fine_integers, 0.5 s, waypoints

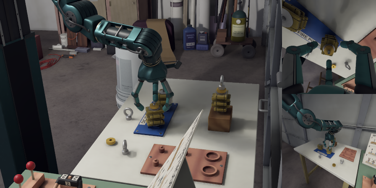R 522 17 91, 0 0 -100, 36 -93 0, 71, tips 0 -43 152, 38 22 152, -38 22 152. Base. Camera 1071 -977 647, -47 78 -42, 87 49 -5
52246,1668,9082,30865,5810,28,7110,0,-4350,15244,3831,2212,15230,-3794,2191,15223,0,0,0

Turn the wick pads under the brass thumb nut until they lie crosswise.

52193,1661,5040,30863,5815,27,7082,0,-4339,15250,3820,2255,15223,-3812,2221,15257,2,0,-1
